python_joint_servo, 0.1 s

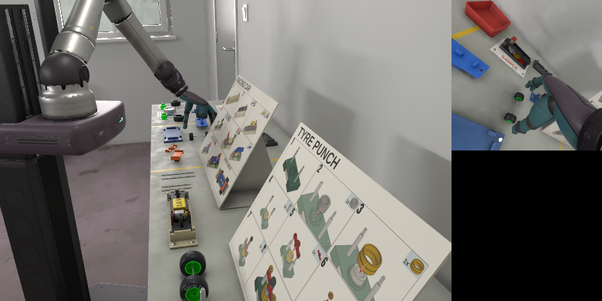R joints -91 51 -23 99 -44 27 98, 296 454 60, 4 -14 -99, 96 29 0, 90, tips 15 -6 125, 24 99 126, 7 100 125, -10 40 66, -22 39 60. Torso joints 712. Base. Camera 631 -906 482, -16 92 -35, 99 16 -3
arm.servo_j([-1.597, 0.883, -0.399, 1.730, -0.770, 0.468, 1.704])
arm.gripper.move(0.090)
arm.move_thumb(0.015, -0.006, 0.125)
arm.move_index(0.024, 0.099, 0.126)
arm.move_middle(0.007, 0.100, 0.125)
arm.move_ring(-0.010, 0.040, 0.066)
arm.move_little(-0.022, 0.039, 0.060)
torso.move(0.712)
base.move(0.000, 0.000, 0.000)

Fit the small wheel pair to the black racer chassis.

arm.servo_j([-1.600, 0.891, -0.402, 1.730, -0.772, 0.462, 1.711])
arm.move_thumb(0.015, -0.005, 0.124)
arm.move_ring(-0.010, 0.040, 0.065)
arm.move_little(-0.021, 0.039, 0.060)
